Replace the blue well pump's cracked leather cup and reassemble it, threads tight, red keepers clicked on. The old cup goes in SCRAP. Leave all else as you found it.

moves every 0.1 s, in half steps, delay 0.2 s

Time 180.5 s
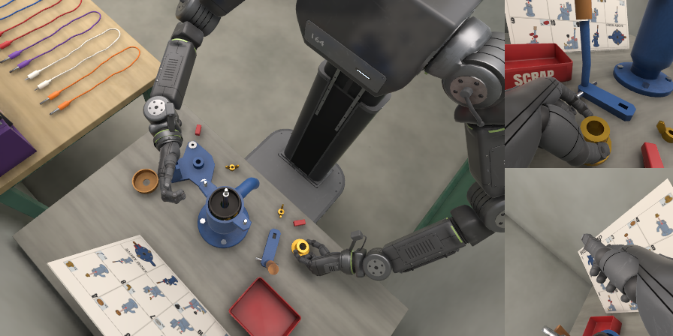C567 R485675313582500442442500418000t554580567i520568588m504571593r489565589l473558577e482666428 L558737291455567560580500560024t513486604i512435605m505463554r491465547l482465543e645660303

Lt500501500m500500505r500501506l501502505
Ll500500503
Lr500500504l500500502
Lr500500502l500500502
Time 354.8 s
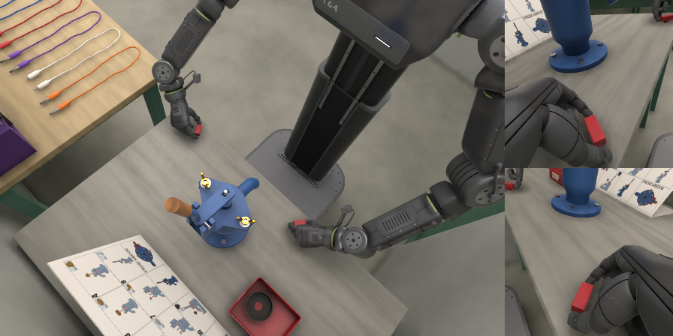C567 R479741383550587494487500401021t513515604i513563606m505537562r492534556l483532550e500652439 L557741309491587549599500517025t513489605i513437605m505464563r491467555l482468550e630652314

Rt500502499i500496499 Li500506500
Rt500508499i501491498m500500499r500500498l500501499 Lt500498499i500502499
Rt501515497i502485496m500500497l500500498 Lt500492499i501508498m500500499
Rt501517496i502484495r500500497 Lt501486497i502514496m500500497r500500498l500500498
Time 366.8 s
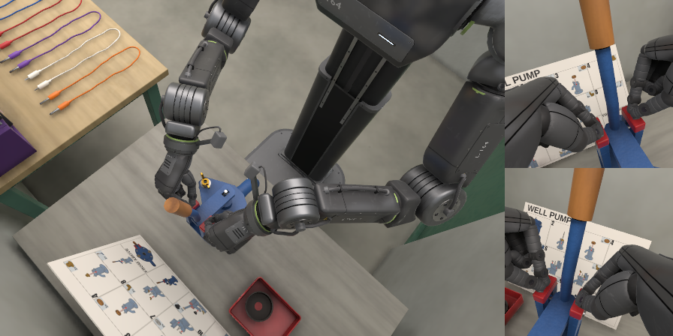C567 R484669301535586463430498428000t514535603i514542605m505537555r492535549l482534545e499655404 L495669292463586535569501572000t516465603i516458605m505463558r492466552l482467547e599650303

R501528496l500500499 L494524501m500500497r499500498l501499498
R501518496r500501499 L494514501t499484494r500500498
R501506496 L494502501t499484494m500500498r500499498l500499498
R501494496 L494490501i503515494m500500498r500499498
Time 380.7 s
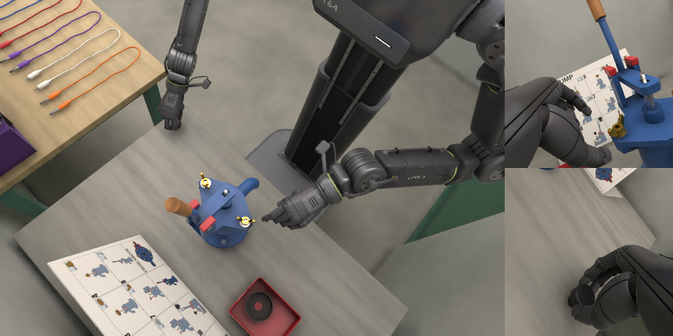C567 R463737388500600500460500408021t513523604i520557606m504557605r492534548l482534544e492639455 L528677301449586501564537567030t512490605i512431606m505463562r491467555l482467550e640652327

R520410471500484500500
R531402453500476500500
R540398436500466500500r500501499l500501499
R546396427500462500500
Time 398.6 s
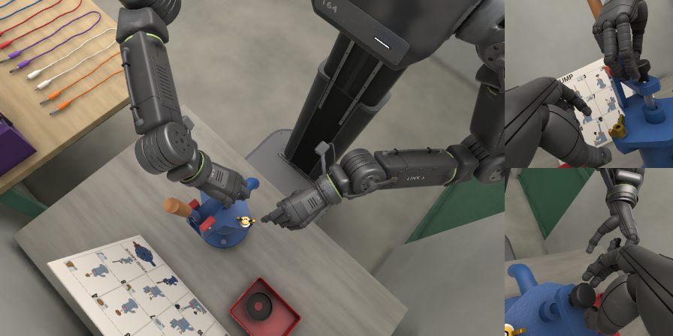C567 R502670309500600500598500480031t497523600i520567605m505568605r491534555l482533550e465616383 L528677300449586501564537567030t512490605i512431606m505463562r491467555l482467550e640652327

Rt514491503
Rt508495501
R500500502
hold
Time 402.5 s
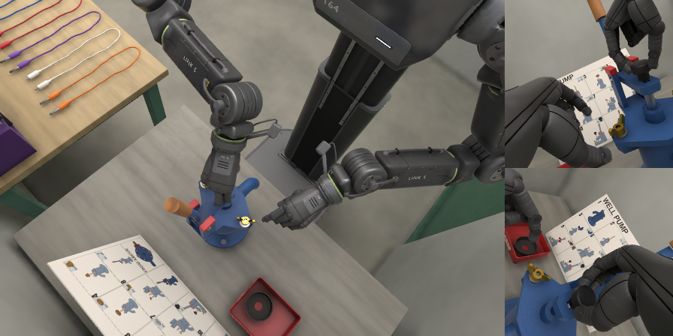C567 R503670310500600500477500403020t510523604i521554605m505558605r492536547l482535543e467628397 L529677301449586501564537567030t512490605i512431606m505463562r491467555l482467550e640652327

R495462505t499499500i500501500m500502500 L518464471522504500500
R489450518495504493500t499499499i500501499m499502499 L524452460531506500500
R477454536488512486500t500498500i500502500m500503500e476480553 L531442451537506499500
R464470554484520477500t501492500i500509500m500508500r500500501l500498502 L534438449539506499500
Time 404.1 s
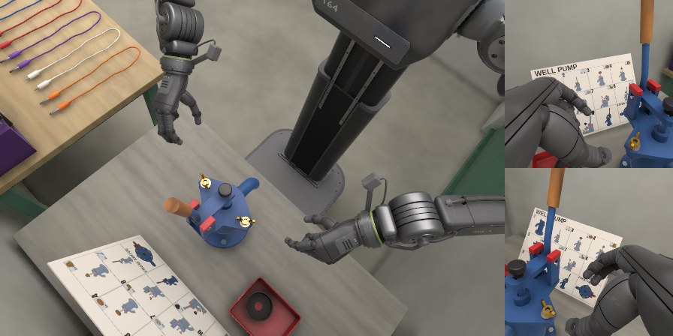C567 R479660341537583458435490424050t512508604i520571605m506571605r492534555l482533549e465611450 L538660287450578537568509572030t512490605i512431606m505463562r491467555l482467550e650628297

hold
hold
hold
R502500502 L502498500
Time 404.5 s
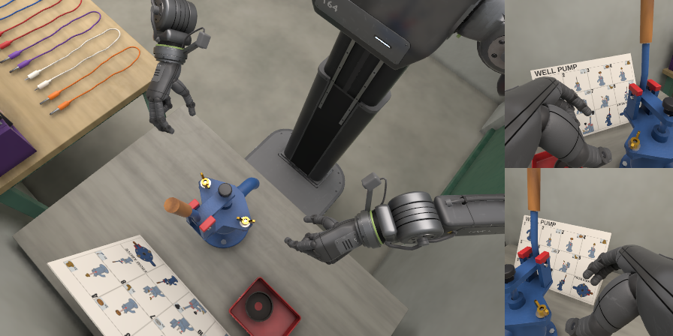C567 R477659344540579453432491428050t512508604i520571605m506571605r492534556l482533550e466608454 L537660287450578537568509572030t512490605i512431606m505463562r491467555l482467550e650628297

hold
hold
hold
hold
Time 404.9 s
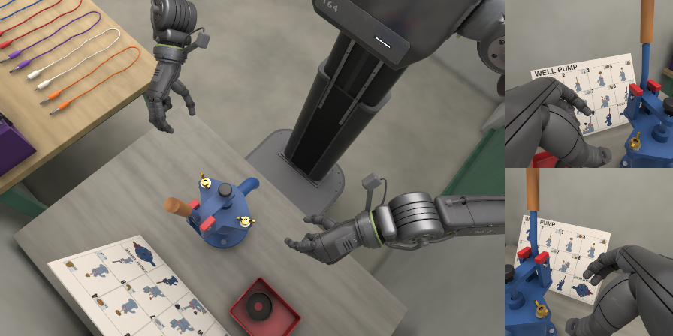C567 R477660344540579453431491428050t512508604i520571605m506571605r492534556l482533550e466608454 L537660287450578537568509572030t512490605i512431606m505463562r491467555l482467550e650628297

hold
hold
hold
hold
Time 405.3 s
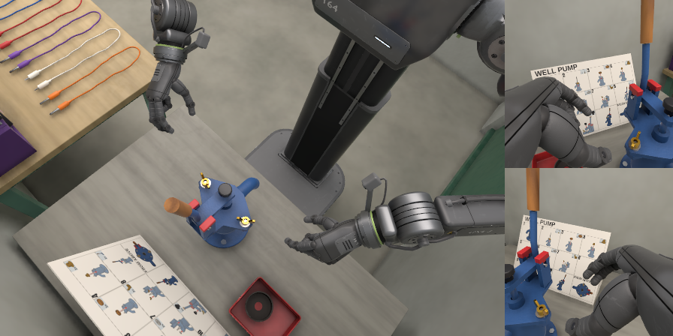C567 R477660344540579453432491428050t512508604i520571605m506571605r492534556l482533550e466608454 L537660287450578537568509572030t512490605i512431606m505463562r491467555l482467550e650628297

done
